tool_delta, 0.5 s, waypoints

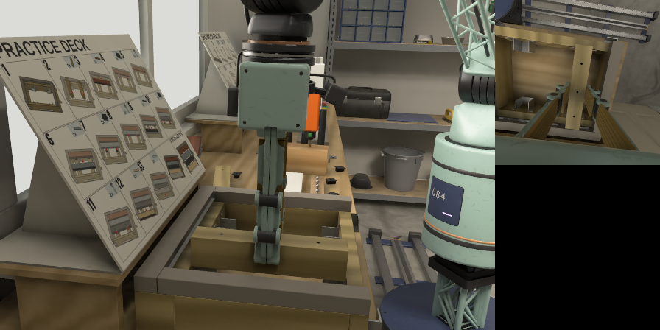R 38 279 597, -1 100 0, -14 0 -99, 37. Base. Camera 388, 1 28 96, 100 -3 0

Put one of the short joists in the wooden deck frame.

R500500530500500500490 B500500500
